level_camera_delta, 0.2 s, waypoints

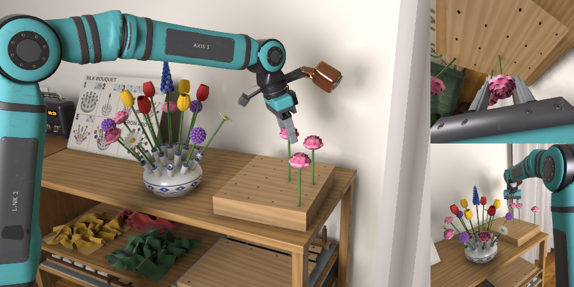R 176 385 1115, 28 96 5, -18 0 98, 49. Base. Camera 570, -2 34 94, 100 6 0

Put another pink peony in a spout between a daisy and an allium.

R474414502510491512490 B500500500
